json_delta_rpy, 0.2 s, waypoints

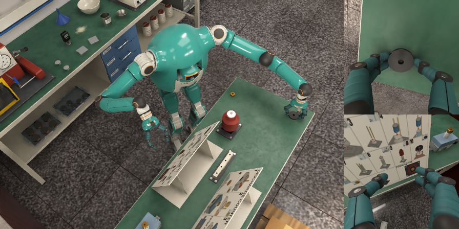R 494 -366 195, 76 7 -65, 10 -100 1, 59, tips 0 -39 145, 12 38 147, -12 37 146. L 615 446 17, 0 0 -100, -72 -70 0, 52, tips 0 34 145, 12 -34 146, -12 -36 146. Base. Camera 1240 -557 1531, -54 20 -82, 45 89 -8

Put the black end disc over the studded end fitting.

{"right": {"position": {"x": 0.1, "y": 0.0, "z": 0.1}, "thumb": {"thumb_x": 0.0, "thumb_y": -0.4, "thumb_z": 0.0}, "index": {"index_x": 0.0, "index_y": 0.3, "index_z": 0.0}, "middle": {"middle_x": 0.0, "middle_y": 0.8, "middle_z": 0.0}}, "left": {"position": {"x": -0.1, "y": 0.0, "z": 2.2}, "rotation": {"roll": -0.1, "pitch": 0.1, "yaw": 0.0}, "grip": 0.29, "thumb": {"thumb_x": 0.0, "thumb_y": -7.0, "thumb_z": -0.7}, "index": {"index_x": 0.0, "index_y": 5.1, "index_z": -0.9}, "middle": {"middle_x": 0.0, "middle_y": 4.6, "middle_z": -0.6}}, "base": {"forward": 0.0, "left": -0.2, "turn_left": 0.0}}
